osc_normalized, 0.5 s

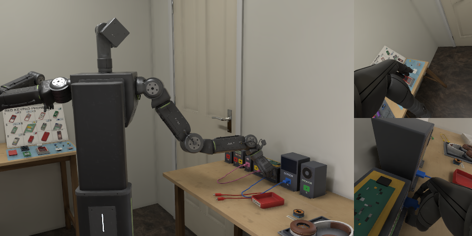R 117 -764 29, 32 -31 -89, -89 -43 -17, 6, tips 13 26 91, 15 52 92, 6 38 52, -8 36 46, -18 35 42. L 392 412 343, 0 0 -100, -100 0 0, 81, tips 13 10 103, 18 -89 104, 3 -90 105, -11 -90 102, -24 -88 86. Base. Camera -1445 -339 623, 98 2 -18, 1 -100 -2

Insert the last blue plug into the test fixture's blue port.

[0.010, -0.024, 0.003, 0.000, 0.000, 0.000, 1.00, 0.000, 0.000, 0.000, 0.000, 0.000, 0.000, 0.000, 0.000, 0.000, 0.000, 0.000, 0.000, 0.000, 0.000, 0.000, 0.000, -0.001, 0.000, 0.000, 0.000, 0.000, -1.00, 0.000, 0.000, 0.000, 0.000, 0.000, 0.000, 0.000, 0.000, 0.000, 0.000, 0.000, 0.000, 0.000, 0.000, 0.000, 0.000, 0.000, 0.000]
